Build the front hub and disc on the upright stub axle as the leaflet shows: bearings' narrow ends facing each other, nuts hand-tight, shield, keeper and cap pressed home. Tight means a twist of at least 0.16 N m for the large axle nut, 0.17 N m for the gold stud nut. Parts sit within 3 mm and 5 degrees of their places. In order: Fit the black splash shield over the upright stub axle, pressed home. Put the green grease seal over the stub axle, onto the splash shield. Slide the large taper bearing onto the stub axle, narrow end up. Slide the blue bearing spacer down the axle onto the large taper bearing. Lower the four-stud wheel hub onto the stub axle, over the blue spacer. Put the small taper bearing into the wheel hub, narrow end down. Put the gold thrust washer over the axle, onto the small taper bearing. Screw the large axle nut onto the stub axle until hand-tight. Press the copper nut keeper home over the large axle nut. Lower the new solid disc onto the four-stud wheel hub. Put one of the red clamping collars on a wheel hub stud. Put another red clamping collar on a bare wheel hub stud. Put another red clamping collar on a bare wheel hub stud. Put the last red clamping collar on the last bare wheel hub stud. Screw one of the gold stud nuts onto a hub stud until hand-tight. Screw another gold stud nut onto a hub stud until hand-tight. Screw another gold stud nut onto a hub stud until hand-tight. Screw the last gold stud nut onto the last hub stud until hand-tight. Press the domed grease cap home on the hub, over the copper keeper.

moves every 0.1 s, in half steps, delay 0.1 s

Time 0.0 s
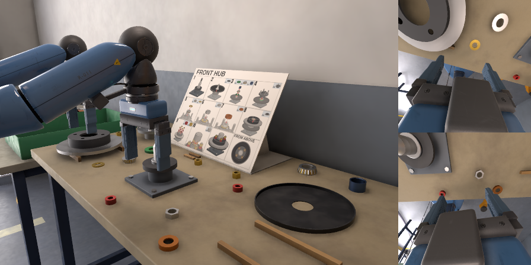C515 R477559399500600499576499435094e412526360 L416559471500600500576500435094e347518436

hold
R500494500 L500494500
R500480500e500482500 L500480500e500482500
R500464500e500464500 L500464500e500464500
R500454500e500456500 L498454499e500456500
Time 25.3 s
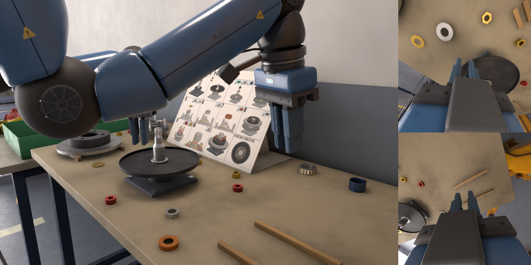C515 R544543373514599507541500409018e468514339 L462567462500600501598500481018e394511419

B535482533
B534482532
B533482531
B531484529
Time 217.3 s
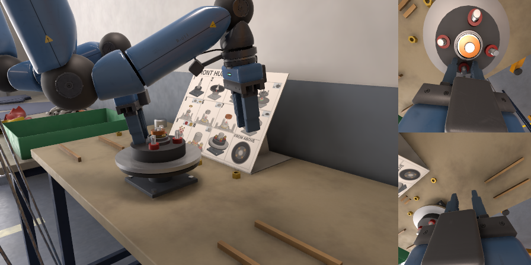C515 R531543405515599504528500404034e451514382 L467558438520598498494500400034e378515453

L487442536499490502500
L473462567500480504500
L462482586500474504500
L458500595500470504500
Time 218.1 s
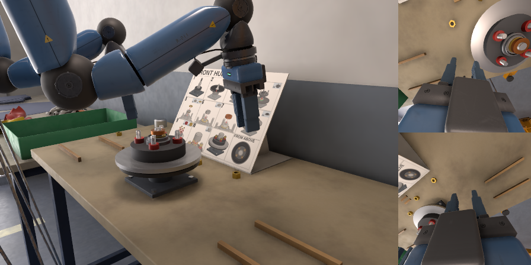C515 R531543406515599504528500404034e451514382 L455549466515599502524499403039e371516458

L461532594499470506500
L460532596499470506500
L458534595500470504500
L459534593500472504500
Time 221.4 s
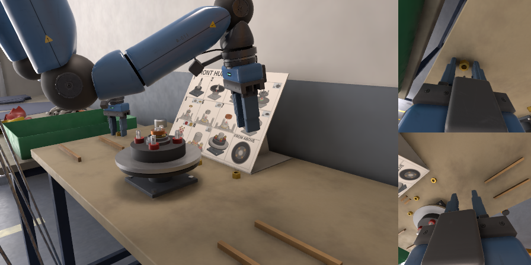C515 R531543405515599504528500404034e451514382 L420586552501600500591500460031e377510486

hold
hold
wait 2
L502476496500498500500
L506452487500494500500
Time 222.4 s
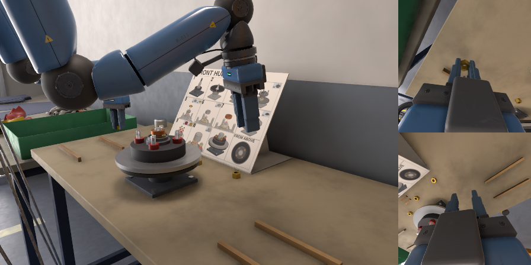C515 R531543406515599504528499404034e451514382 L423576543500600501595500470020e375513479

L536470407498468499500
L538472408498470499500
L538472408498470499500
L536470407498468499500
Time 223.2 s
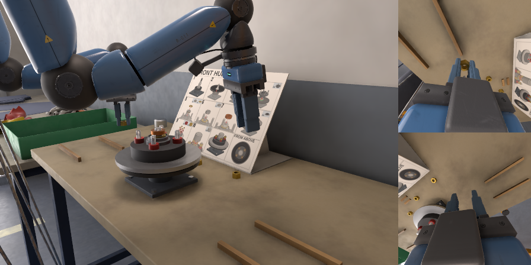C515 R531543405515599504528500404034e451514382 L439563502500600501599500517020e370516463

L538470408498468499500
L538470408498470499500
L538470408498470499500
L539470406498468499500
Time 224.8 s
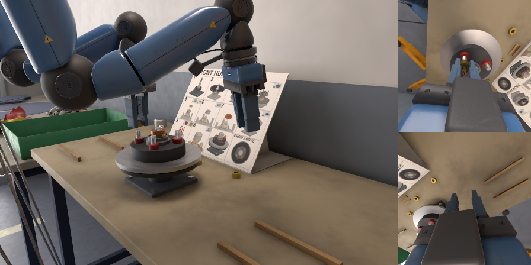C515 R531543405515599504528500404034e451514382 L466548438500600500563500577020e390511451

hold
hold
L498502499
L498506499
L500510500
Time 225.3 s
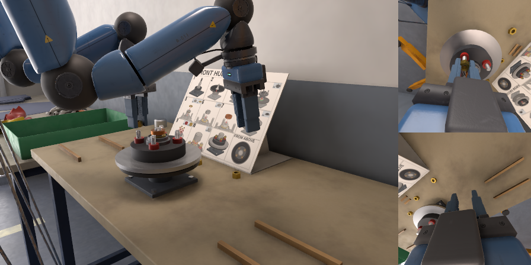C515 R531543405515599504528500404034e451514382 L465549438500600500564500577020e389512451

L500510500
L499508502
L500506500
L500506500
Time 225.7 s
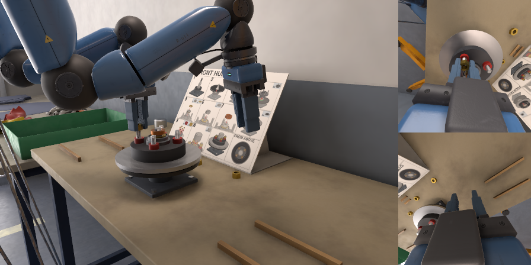C515 R531543405515599504528500404034e451514382 L465551438500600500564500577020e389512451

L498508499
L497512501
L499512502
L499510502
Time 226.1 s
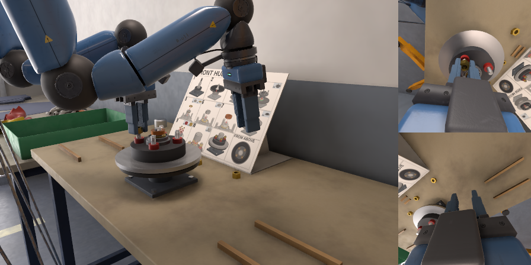C515 R531543405515599504528500404034e451514382 L465553438500600500564500577020e388512451

L499508502
L499508502
hold
hold
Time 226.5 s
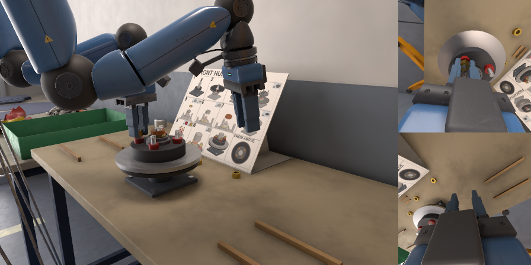C515 R531543405515599504528500404034e451514382 L465554438500600500564500577020e388512451

L499502502502544501500
L499502502502588501500
L499502502500602500500
L499502502500604500500
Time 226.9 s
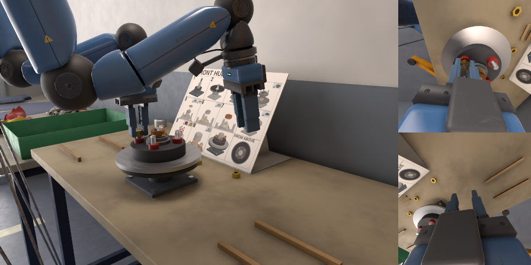C515 R531543405515599504528500404034e451514382 L465554438500600500593500535020e388512451

L499502502500604500500
L499502502500604500500
L499502502500604500500
L501502503500604500500
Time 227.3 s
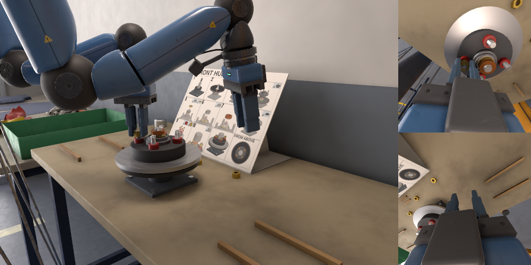C515 R531543405515599504528500404034e451514382 L465554438500600500591500459020e388512451

L501502503500604500500
L501502503500604500500
L502502501500606500500
L502502501500604500500
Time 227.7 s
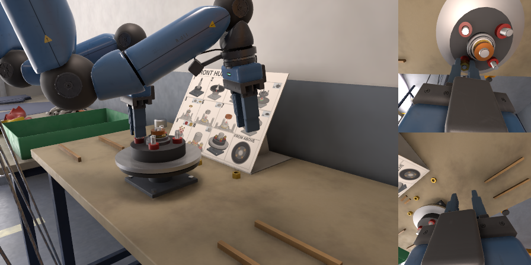C515 R530543405515599504528500404034e451514382 L465554438500600500544500410020e388512451

L502502501500604500500
L502502501500604500500
L502502501500604500500
L500502500500604500500
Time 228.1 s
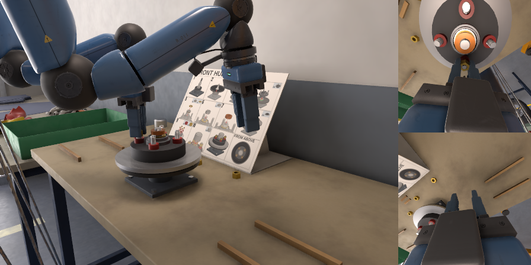C515 R530543405515599504528500404034e451514382 L465554438500600500458500409020e388512451

L500502500500604500500
L500502500499606502500
L500502500499606502500
L500502500500604500500
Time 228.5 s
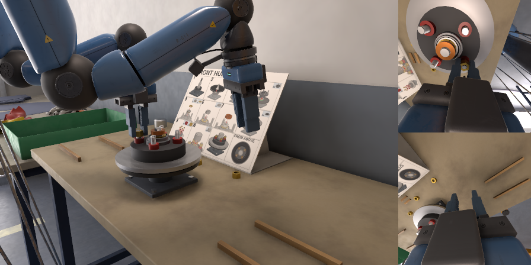C515 R531543405515599504528500404034e451514382 L465555438500600500406500466020e388512451

L500502500500604500500
L500500500499604502500
L500500500499604502500
L498500499500604500500
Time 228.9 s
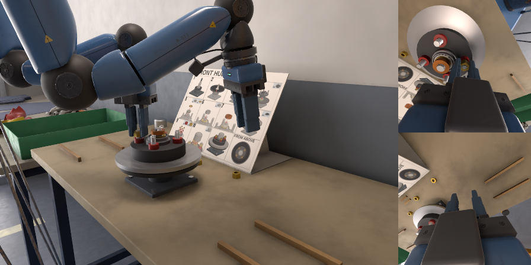C515 R531543405515599504528500404034e451514382 L465555438500600500406500533020e388512451

L498500499500604500500
L499500497499604502500
L494502489498610504500
L494500489499600502510
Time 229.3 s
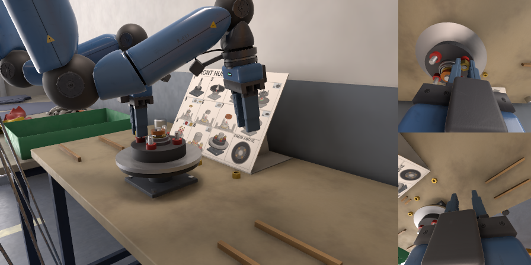C515 R531543406515599504528499404034e451514382 L466555439501600500457500590020e388512451

L494500489499560502500
hold
L499500497499504502500
hold
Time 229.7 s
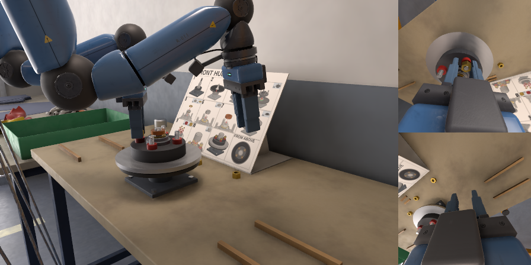C515 R531543405515599504528500404034e451514382 L465555438500600500493500600030e388512451

hold
L500500500500498500500
hold
hold
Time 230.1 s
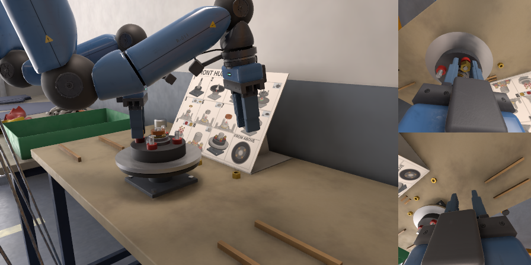C515 R531543406515599504528500404034e451514382 L465555438500600500493500600030e388512451

hold
hold
L501498503
L503496503500492500500
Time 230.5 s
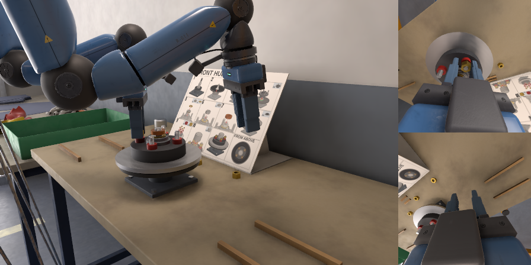C515 R531543405515599504528500404034e451514382 L465555438500600500493500600030e388512451

L501496503500456500500
L499498502500416500500
L498500499500398500500
L498500499500396500500
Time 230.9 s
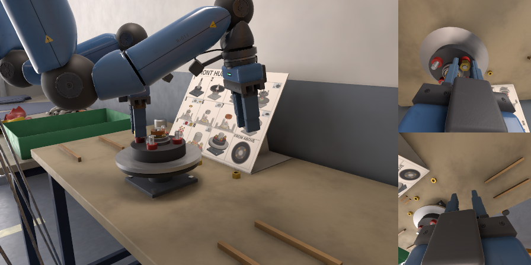C515 R531543405515599504528500404034e451514382 L466554438500600500451500587030e388512451

L500500500500396500500
L500500500500394500500
L500500500500394500500
L500498500500396500500
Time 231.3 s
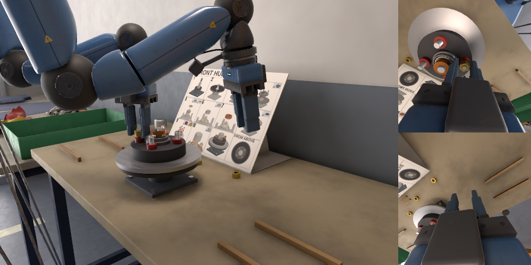C515 R531543405515599504528500404034e451514382 L466554438500600500403500525030e388512451

L500498500500394500500
L500500500500394500500
L500500500500396500500
L500500500500396500500
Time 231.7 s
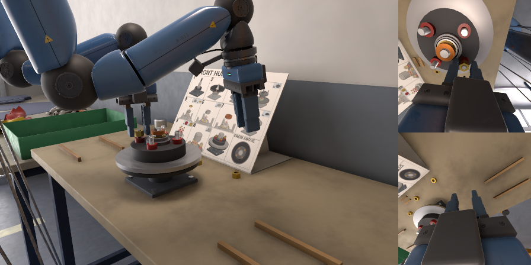C515 R531543405515599504528500404034e451514382 L466554438500600500420500440030e388512451

L500500500500394500500
L500500500500394500500
L498498499500396500500
L498498499500394500500
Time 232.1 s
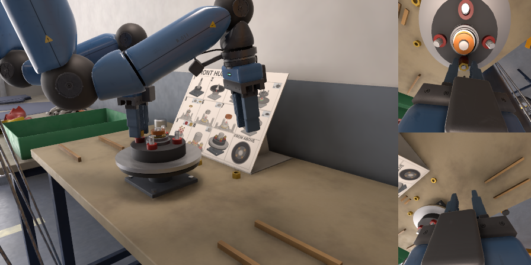C515 R531543405515599504528500404034e451514382 L466554438500600500488500401030e388512451

L500500500500394500500
L500500500500396500500
L500500500500396500500
L500500500500394500500
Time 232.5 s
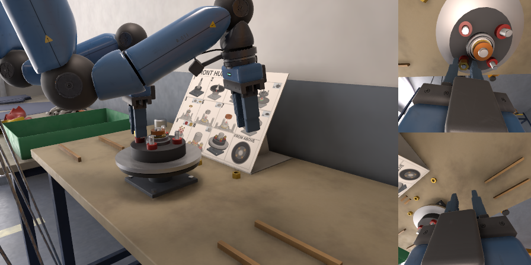C515 R531543405515599504528500404034e451514382 L466554438500600500563500423030e388512451

L500500500500394500500
L500498500500394500500
L500498500500396500500
L500500500501396498500
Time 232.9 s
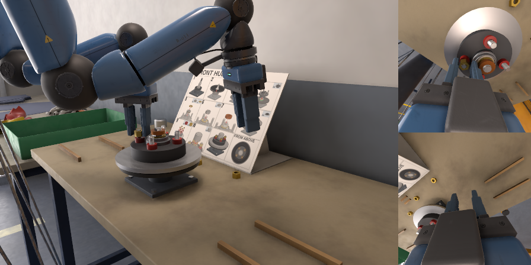C515 R531543405515599504528500404034e451514382 L466554438500600500600500492030e389512451

L498500499501394498500
L498500499500402500500
L500500500500440500500
L500500500500478500500
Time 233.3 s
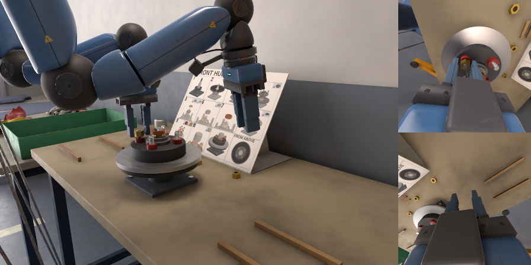C515 R531543405515599504528500404034e451514382 L466554438500600500585500553030e388512451

hold
L500498500500502500470
hold
hold
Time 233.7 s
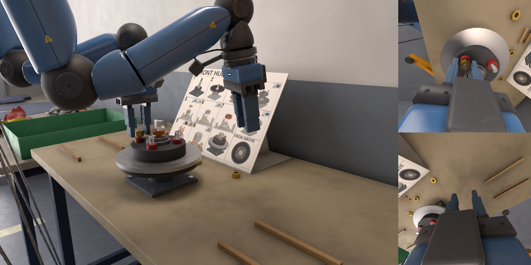C515 R531543405515599504528500404034e451514382 L466554438500600500583500556030e388512451

hold
hold
hold
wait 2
L497500501
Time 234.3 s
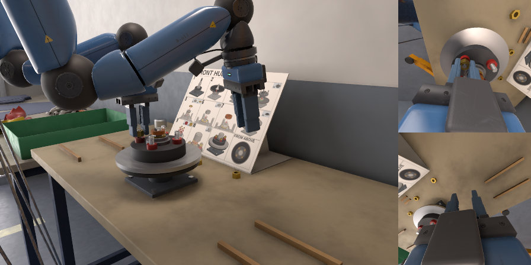C515 R531543405515599504528500404034e451514382 L466554438500600500583500556020e389512451

hold
hold
hold
L498500499500544500500
L498500499500588500500
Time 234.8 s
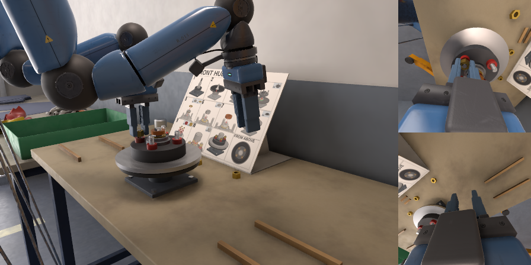C515 R531543405515599504528500404034e451514382 L466554438500600500590500544020e389512451

L498500499500604500500
L498500499500606500500
L500500500500604500500
L500500500500604500500
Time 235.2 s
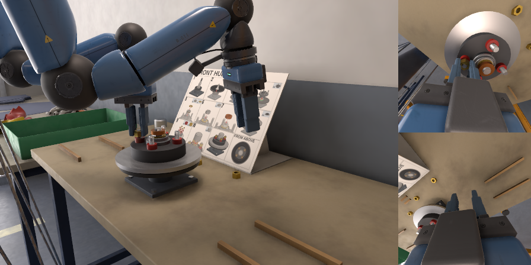C515 R531543405515599504528500404034e451514382 L465554438500600501597500476020e388512451

L502500501500606500500
L502500501499606502500
L503500499500604500500
L503500499500604500500
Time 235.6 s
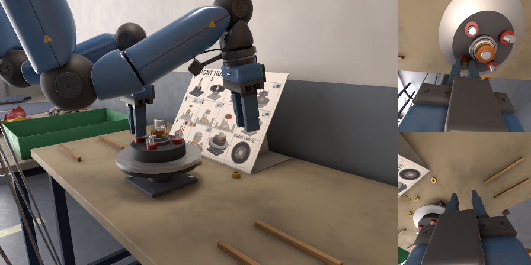C515 R530543405515599504528500404034e451514382 L465554438500600500542500409020e388512451

L503500499500606500500
L503500497500606500500
L503500497499604502500
L503500497499604502500
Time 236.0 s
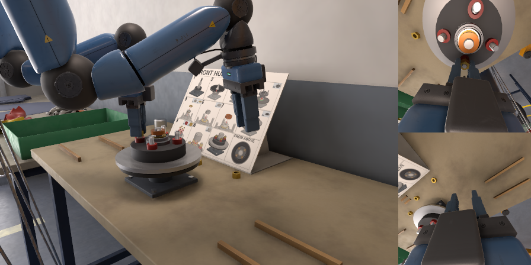C515 R530543406515599504528499404034e451514382 L465554439500600501473501404020e388512451

L502500495498606499500
L502500495498606499500
L502500495499606502500
L502500495499606502500
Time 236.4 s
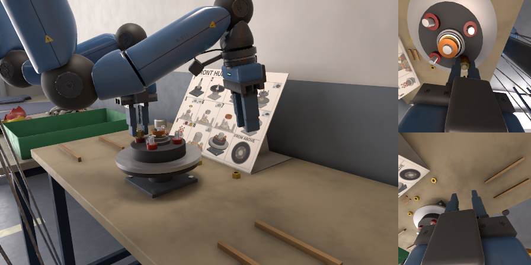C515 R531543406515599504528499404034e451514382 L465554439500600500412500453020e388512451

L501500494497606501500
L501500494499606502500
L499498493499606502500
L499498493499606502500
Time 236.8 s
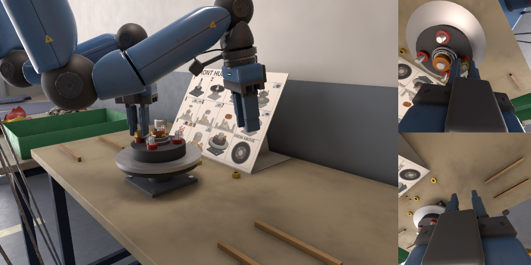C515 R531543406515599504528499404034e451514382 L466554439500600500405500531020e388512451

L498498495499606502500
L498498495499604502500
L496498494499604502500
L495498496499598502510
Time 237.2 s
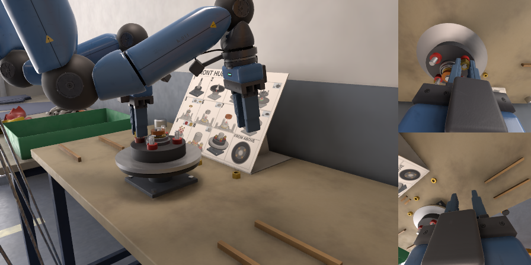C515 R531543406515599504528500404034e451514382 L466554439500600500465500594020e388512451

L495498496499562502500
hold
hold
hold
